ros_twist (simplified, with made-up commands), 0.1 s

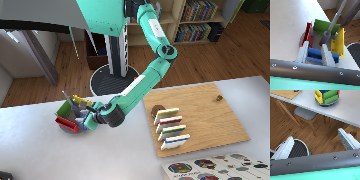R 382 -367 257, 34 79 -51, 91 -41 -4, 110. L 744 135 175, -6 -81 -59, -100 8 0, 32. Base. Camera 981 427 790, -58 -12 -80, -25 97 3

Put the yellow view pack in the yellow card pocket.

right_twist: {linear: {x: 0.000, y: 0.000, z: 0.000}, angular: {x: 0.00, y: 0.00, z: 0.00}}
right_gripper: {position: 0.110}
left_twist: {linear: {x: -0.091, y: 0.247, z: 0.029}, angular: {x: -0.03, y: 0.00, z: 0.35}}
left_gripper: {position: 0.032}
cmd_vel: {linear: {x: 0.000, y: 0.000}, angular: {z: 0.00}}
